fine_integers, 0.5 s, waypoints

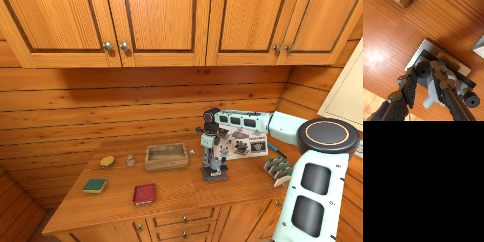R 534 20 128, 0 0 -100, 87 -49 0, 26. Base. Camera 11 140 661, 88 5 -48, 6 -100 0
53444,2016,12806,27086,15872,-1,2568,0,0,0

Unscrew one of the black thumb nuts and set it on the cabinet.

53502,2101,12716,14923,27660,86,1,-6,2,0
